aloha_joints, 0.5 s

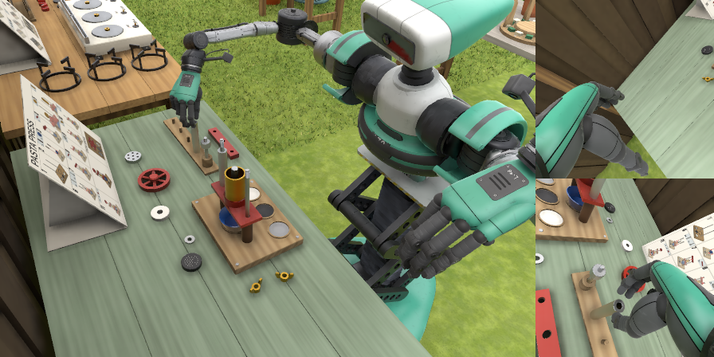R joints 102 95 -85 100 116 -65 -44, 474 -428 891, 0 0 -100, 71 71 0, 29, tips 15 25 124, 24 69 125, 7 70 125, -10 40 66, -21 39 59. L joints 104 66 -28 90 86 -115 4, 459 398 1185, 0 0 -100, -95 30 0, 96, tips 15 12 123, 21 -106 124, 4 -106 125, -13 -107 122, -28 -104 102. Torso joints 158. Base. Camera 836 561 1592, -40 -63 -67, -86 51 3
[1.811, 1.153, -0.496, 1.577, 1.502, -2.001, 0.067, 1.00, 0.015, 0.012, 0.123, 0.021, -0.106, 0.124, 0.004, -0.106, 0.125, -0.013, -0.107, 0.122, -0.028, -0.104, 0.102, 1.787, 1.657, -1.489, 1.753, 2.019, -1.140, -0.775, 0.31, 0.015, 0.025, 0.124, 0.024, 0.069, 0.125, 0.007, 0.070, 0.125, -0.010, 0.040, 0.066, -0.021, 0.039, 0.059, 0.158, 0.000, 0.000, 0.000]

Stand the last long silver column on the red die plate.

[1.811, 1.153, -0.496, 1.577, 1.502, -2.001, 0.067, 1.00, 0.015, 0.012, 0.123, 0.021, -0.106, 0.124, 0.004, -0.106, 0.125, -0.013, -0.107, 0.122, -0.028, -0.104, 0.102, 1.754, 1.661, -1.515, 1.756, 2.024, -1.088, -0.805, 0.17, 0.015, 0.031, 0.124, 0.024, 0.060, 0.125, 0.007, 0.064, 0.125, -0.010, 0.040, 0.067, -0.021, 0.039, 0.059, 0.158, 0.000, 0.000, 0.000]
